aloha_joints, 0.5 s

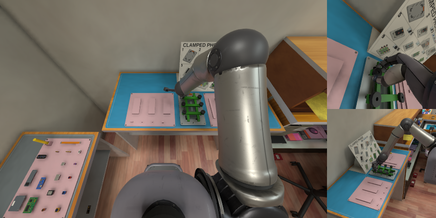R joints 131 -5 10 104 79 27 -49, 543 -120 55, 0 -1 -100, 88 -47 1, 19, tips 14 22 104, 20 54 105, 5 54 106, -9 36 47. Torso joints 830. Base. Head 0 59. Camera 120 1 602, 51 0 -86, 0 -100 0
[2.283, -0.085, 0.173, 1.817, 1.384, 0.465, -0.850, 0.24, 0.014, 0.022, 0.104, 0.020, 0.054, 0.105, 0.005, 0.054, 0.106, -0.009, 0.036, 0.047, 0.830, 0.000, 0.000, 0.000, 0.002, 1.029]

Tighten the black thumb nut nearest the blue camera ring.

[2.222, 0.416, 0.269, 1.771, 0.304, -0.005, -1.142, 0.37, 0.013, 0.018, 0.104, 0.020, 0.060, 0.105, 0.005, 0.061, 0.106, -0.009, 0.034, 0.052, 0.831, 0.000, 0.000, 0.000, 0.001, 1.029]
